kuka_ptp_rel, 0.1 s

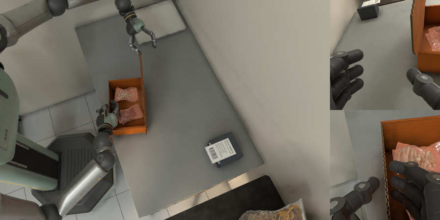R joints 12 13 -40 100 -58 -22 112, 384 163 827, 3 87 -50, 100 -4 -1, 14, tips 0 -16 145, 23 15 146, 0 15 147, -23 14 147. L joints 40 57 -29 51 -81 37 75, 584 404 918, 37 -83 -41, -92 -26 -29, 59, tips 0 39 144, 23 -37 146, 0 -38 147, -23 -38 146. Torso joints 747. Base. Camera 593 -325 1929, 4 37 -93, 99 -11 0

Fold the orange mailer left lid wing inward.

R: PTP_REL {A1 -0.06, A2 -0.01, A3 -0.04, A4 -0.17, A5 0.12, A6 0.06, A7 -0.22}
R: GRIP(4.6)
R: SET_thumb({thumb_x 0.0, thumb_y 1.2, thumb_z 0.0})
R: SET_middle({middle_x 0.0, middle_y -1.2, middle_z 0.0})
R: SET_ring({ring_x 0.0, ring_y -1.4, ring_z 0.0})
L: PTP_REL {A1 5.64, A2 -1.20, A3 -9.29, A4 -5.14, A5 -0.50, A6 5.16, A7 -1.10}
L: GRIP(59.9)
